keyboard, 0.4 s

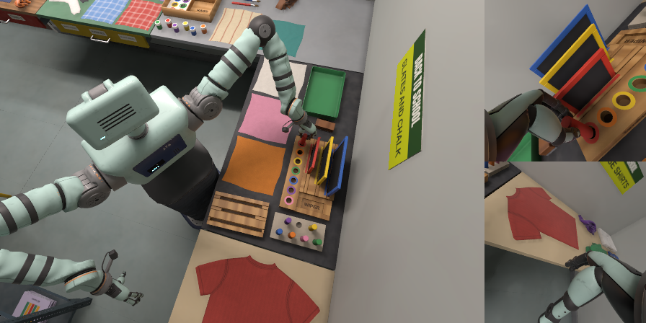R -440 876 -120, -8 99 9, 66 12 -74, 81, tips 13 -10 103, 18 89 104, 3 90 105. L 231 948 476, -2 100 -2, -96 -2 28, 16, tips 14 -22 105, 17 -51 106, 3 -50 105. Base. Camera 1049, -6 93 36, 100 6 0

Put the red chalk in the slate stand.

L> f14 x15 thumb -1 0 0
